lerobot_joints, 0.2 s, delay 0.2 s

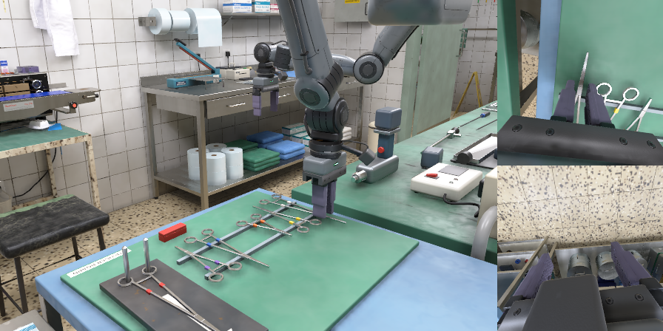R joints 25 -6 -19 77 11 -103 8, 551 -92 972, 0 0 -100, 0 -100 0, 94. L joints 2 96 -95 128 4 -32 84, 25 421 896, 0 0 -100, 6 100 0, 20. Torso joints 583. Base. Camera -383 1188 1278, 59 -74 -31, -79 -62 -1
{"right_j1.pos": 25.1, "right_j2.pos": -6.2, "right_j3.pos": -18.8, "right_j4.pos": 76.7, "right_j5.pos": 11.4, "right_j6.pos": -102.6, "right_j7.pos": 8.4, "right_grip.pos": 100, "left_j1.pos": 2.2, "left_j2.pos": 95.5, "left_j3.pos": -95.5, "left_j4.pos": 127.7, "left_j5.pos": 3.7, "left_j6.pos": -32.2, "left_j7.pos": 84.2, "left_grip.pos": 21, "t1.pos": 582.5, "forward.pos": 0.0, "left.pos": 0.0, "turn_left.pos": 0.0}

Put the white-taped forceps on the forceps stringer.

{"right_j1.pos": 25.1, "right_j2.pos": -6.2, "right_j3.pos": -18.7, "right_j4.pos": 76.7, "right_j5.pos": 11.4, "right_j6.pos": -102.6, "right_j7.pos": 8.4, "right_grip.pos": 100, "left_j1.pos": 2.2, "left_j2.pos": 94.6, "left_j3.pos": -95.4, "left_j4.pos": 126.8, "left_j5.pos": 3.6, "left_j6.pos": -32.2, "left_j7.pos": 84.4, "left_grip.pos": 0, "t1.pos": 582.5, "forward.pos": 0.0, "left.pos": 0.0, "turn_left.pos": 0.0}
